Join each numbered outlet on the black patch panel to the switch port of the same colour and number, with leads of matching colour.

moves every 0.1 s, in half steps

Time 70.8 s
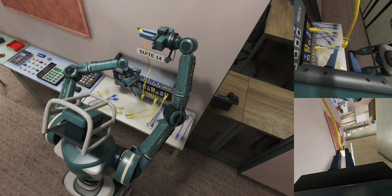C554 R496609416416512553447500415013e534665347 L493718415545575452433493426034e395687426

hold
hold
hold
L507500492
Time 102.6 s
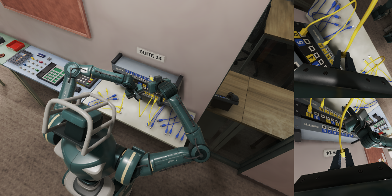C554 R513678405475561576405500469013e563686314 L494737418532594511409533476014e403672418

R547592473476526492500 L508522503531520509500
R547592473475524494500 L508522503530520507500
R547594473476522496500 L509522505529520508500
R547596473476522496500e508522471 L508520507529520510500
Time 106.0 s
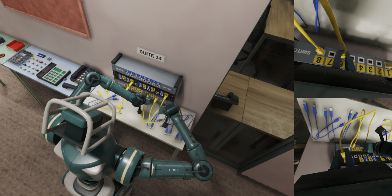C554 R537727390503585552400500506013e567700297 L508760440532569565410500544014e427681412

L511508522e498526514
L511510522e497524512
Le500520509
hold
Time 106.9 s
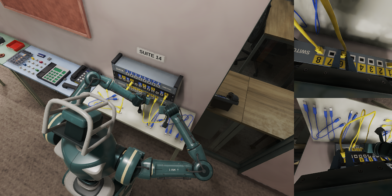C554 R537727390503585552400500506013e567700297 L508759441531569565410500544020e426684414

hold
L499500498
hold
L498492496
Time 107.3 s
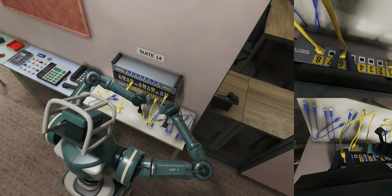C554 R537727390503585552400500506013e567700297 L508759441532569565410500544022e426684414

L495480489
L483458466500502500500
L472438442498504501500e472444487
L465426433496506502500e464434482
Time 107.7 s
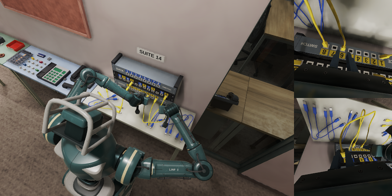C554 R537727390503585552400500506013e567700297 L504749432533570564411500546022e422677413

L464426431493506504504e461440483
L467426432491508504500e456446483
R496500502 L466424434492510506500
R485496510500502500500 L465422441492512506500
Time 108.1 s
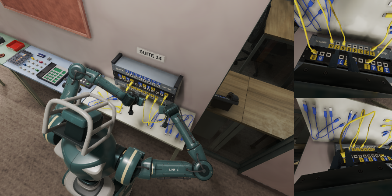C554 R536727391503585552400500506013e567700298 L496733418535574557414500552026e413665409

R467492523500504500500 L459422458490512507500
R444488541498508501500 L438438492488514508500
R426484554496514500500e485454596 L417458521490514507500e392494519
R417482558496518500500e473446609 L404472536490514507500e381506520
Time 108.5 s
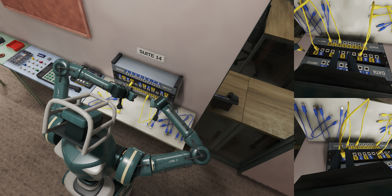C554 R524724400507586550401500514013e565694312 L482721417536580548420500560026e395660411

R416482556496520500500e462448610 L402478537490512507500e381518516
R420484555496522502500 L404480536491512509500e385528511
R422486558496524502500 L404480536491512509500e391534504
R422490563496524502500 L402480537491512509500e394538496
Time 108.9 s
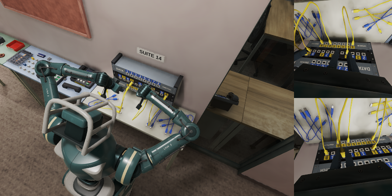C554 R506721413514588545405500531013e555684335 L461716425536585539426500567026e370666413

R425500565495522503500 L402482537493512508500e399542489
R440520569496520502500 L404482536493512508500e406544486
R457542572496516502500 L402482537495510507500e415546481
R483564566498512501500 L402482537495510507500e422546476
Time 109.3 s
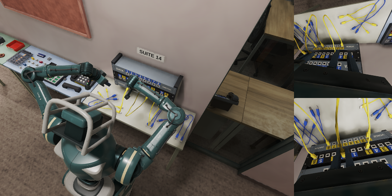C554 R495726428519590539410500544013e540681354 L439713433534588532432500573026e349676410

R507576556 L404482536496508506500e432546475
R518566542501502502500 L402482537497504504500e438546472
R515546526 L406482535499502503500e444544472
R508524512 L425486528e460534477
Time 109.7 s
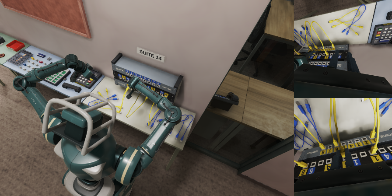C554 R498739436520590539411500546013e538688360 L419709440534590529434500575026e335686404

R503510505 L448490521
L474494510
hold
hold
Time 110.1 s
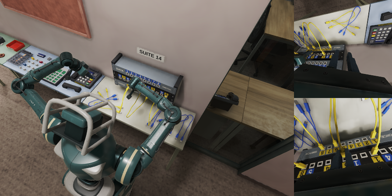C554 R498739436520590539411500545013e538689360 L414708442533590529434500575026e331689402

hold
hold
R504498503
R506500508498502501500
R508500512
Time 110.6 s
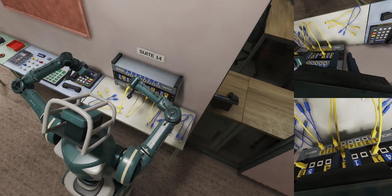C554 R498739437520590539411500546013e538689360 L414708442533590529434500575026e331689402

R505500511
R503500510
R503500510
R505500511
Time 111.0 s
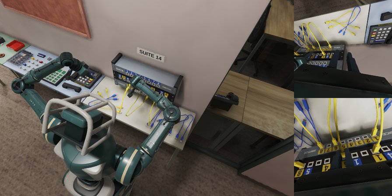C554 R499739439519590538411500546013e537690361 L414708442533590529434500575026e331689402

R505500511
R504500507502500499500
hold
hold
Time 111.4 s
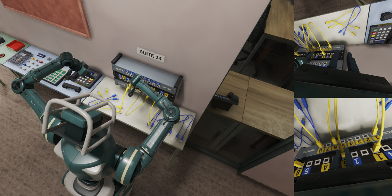C554 R500739440520590538411500546013e536690361 L414708442533590529434500575026e331689402

R507502510
R511504517
R512506521
R512508521
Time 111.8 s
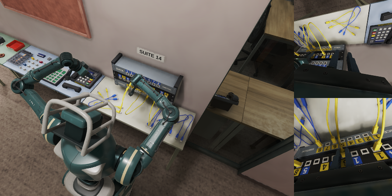C554 R500739441519591538411500546013e536691362 L414708441533590530434499575026e331689402

R512508521
hold
hold
R507504510 L510522511
R503500501502500499510 L520546515498502501500
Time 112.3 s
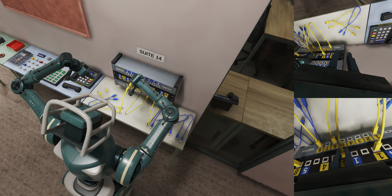C554 R500739441519591538411500546013e536691362 L414709442533590530434499575026e332689402

R502498499502500499508 L530572516498508501500
R500496500 L537588517500514500500
R501486502 L540598518499520503500e517510521
R501470502 L543600519499524503500e523506524
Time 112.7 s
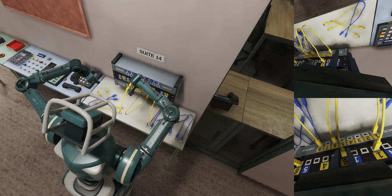C554 R501738441520590538411500546021e536690362 L422727446534590525442499581026e334692406

R501442479 L545600520499528503500e527510529
R500422453 L543600519501532502500e534514533
R517424434 L543598519502532504500e537514535
R538440422500500500504 L543600519502532504500e545516538
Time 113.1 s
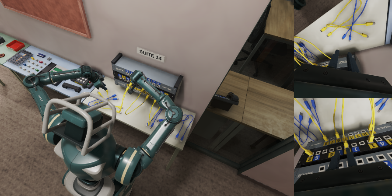C554 R502724433520590539411500546021e539683356 L431749450537591517461498592026e341694413

R555458416498496501500 L543600519501530502500e547520537
R561466415497490499500 L541600520501526502500e551524537
R564472416499482498500 L540600518501520502500e556530537
R566478417500476500500 L537598517501514502500e553530532
